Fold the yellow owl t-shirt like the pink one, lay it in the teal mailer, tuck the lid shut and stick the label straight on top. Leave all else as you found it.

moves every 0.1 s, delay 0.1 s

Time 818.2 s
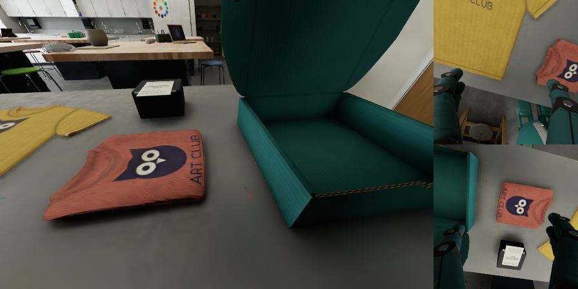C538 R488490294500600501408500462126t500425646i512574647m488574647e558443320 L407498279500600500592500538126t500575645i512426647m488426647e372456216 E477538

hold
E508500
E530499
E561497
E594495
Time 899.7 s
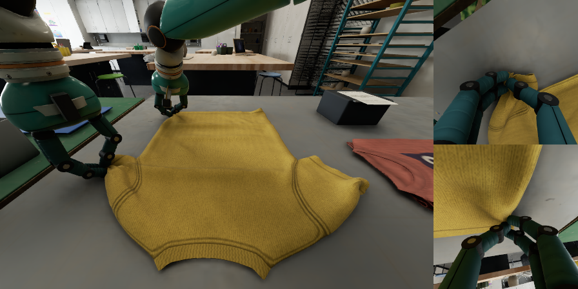C535 R465544361479585548402485484000t500504643i512504644m488501646e539475294 L447545297500600500554499584000t500509644i512497646m488498647e382462272 E500535

Rt500521485i500485492m500478487
Ri500486493m500479488
hold
L499502499
R502502500 L500499499
R502500500 L500496500
R502497501499500500500 L501492500m500522487
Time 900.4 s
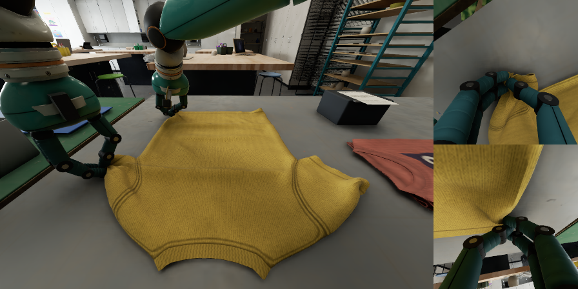C535 R465544361479585548402485484000t500504642i512503643m488499646e539475294 L447544297500600500554500584000t500509644i512497646m488498647e382462272 E500535

R501495501499500501500 L502488500500499500500e502490501
R501493500500500502500t500518488i500488494m500482490 L503486500
R501494499t500513492i500493497m500486493 L502487500
R501495500500500501500t500507496i500497499m500491496 L502490500
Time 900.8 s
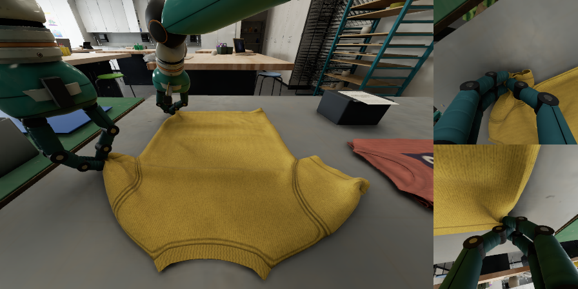C535 R466542361478585547403484484000t500504642i512503643m488499646e540474294 L448540297500600500553500585000t500509644i512497646m488498647e382458272 E500535

R500497500 L501494500499499500500
L501497500
hold
Rt500511494i500493497m500488494 L500501500
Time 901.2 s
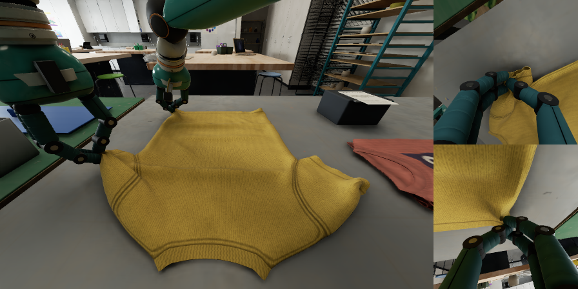C535 R466540361478585547403483484000t500503643i512504644m488500646e541473295 L449536297500600500552500585000t500509644i512497646m488498647e382457272 E500535

Rt500513492i500491496m500486493
Rt500516490i500489495m500484491
Rt500492502i500506502m500504500
hold
R500502499t500492502
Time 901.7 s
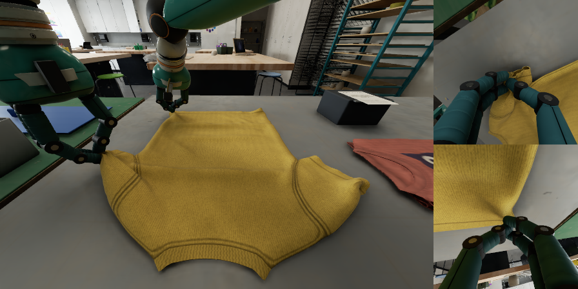C535 R466540361478585547403483484000t500502643i512505645m488501646e541473295 L449536297500600500552500585000t500509644i512497646m488498647e382457272 E500535

Rt500506496i500495498m500493496
R500501500t500506496i500495498
Rt500499500i500501501m500499500
Rt500495502i500505502m500503501
R499499499499499500500t500491502i500507502m500506502
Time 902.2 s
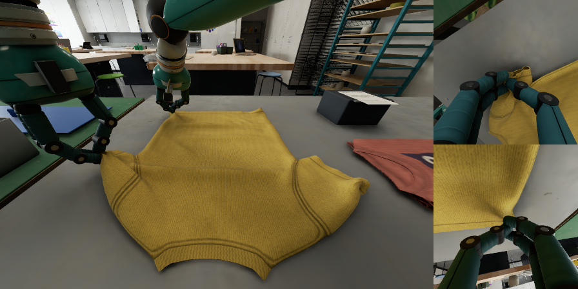C535 R466540361478585547403483484000t500501642i512504644m488501645e541474295 L449537297500600499552500585000t500509644i512497646m488498647e382457272 E500535

R499497498498499499500t500482502i500515502m500516502
R498496497497498497500t500473503i500521502m500522502
R496495495496497496500t500475502i500519501m500527502 L500500500
R496494494495496495500t500483500
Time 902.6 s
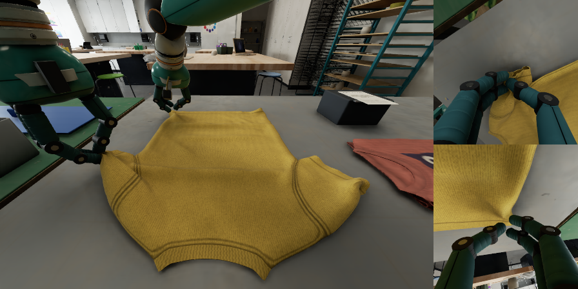C535 R466539360478587545403485483011t500486644i512516647m488512647e540473295 L449537297500600499552500585000t500509644i512497646m488498647e382457272 E500535

R497494494494496495500t500492500m500509500
R496496494494496495500i500502500
R497498493495496494500t500500501
R497500492495496495500i500499500
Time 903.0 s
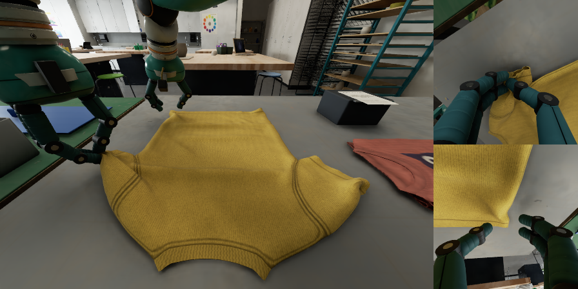C535 R464537357482592536403490478041t500470645i512528647m488528648e535471293 L449537297500600499552500585000t500509644i512497646m488498647e382457272 E500535

R497500492495497496500m500499500
R498501491495497496500m500499499
R498503491495497496500
R499505493495498496500t500501500m500499499
